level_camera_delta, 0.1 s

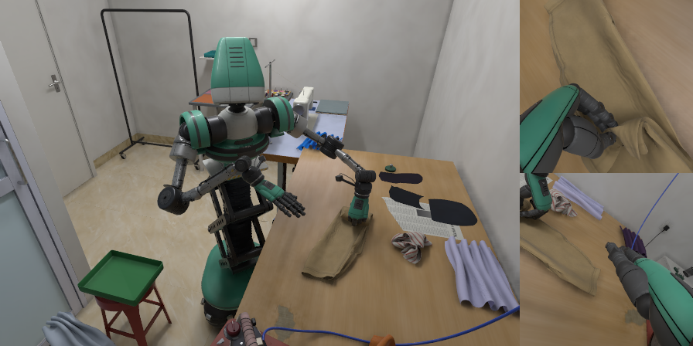R 59 726 949, 14 99 -7, 87 -15 -47, 30, tips 56 104 74, 27 144 97, 4 154 102, -18 145 98, -40 123 85. L 397 885 1092, 19 90 39, 39 -43 82, 0, tips 13 -36 124, 23 -49 125, 6 -52 126, -10 -43 57, -22 -41 52. Base. Camera 1731, -1 51 86, 100 1 0

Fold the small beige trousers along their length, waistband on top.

R500500500500500500499t500499500i500500500m500500500r500500500 L499492498494500503530t503515500i501479501m500481499r501503507l501502505 B500500500
